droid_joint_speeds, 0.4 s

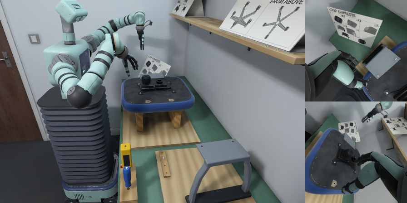R joints 51 71 -9 129 124 -97 23, 391 -196 427, 26 -3 -96, 38 92 7, 72, tips 12 -3 105, 20 82 105, 5 82 105. L joints 97 84 -67 102 -108 124 -85, 440 268 452, 6 -68 -73, 6 -73 68, 52, tips 12 -7 104, 18 -72 105, 3 -71 105. Torso joints 297. Base. Camera 472 -1149 767, 3 88 -48, 100 -3 0

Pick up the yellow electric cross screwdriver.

[-1.21, -0.20, 0.81, 0.09, -0.16, 0.02, -0.86, 0.10, 0.000, 0.000, 0.000, 0.000, 0.000, 0.000, 0.000, 0.000, 0.000, -0.02, 0.00, 0.00, 0.00, 0.00, -0.02, 0.01, 0.36, 0.000, 0.000, 0.000, 0.000, 0.000, 0.000, 0.000, 0.000, 0.000, 0.004, 0.000, 0.000, 0.000]
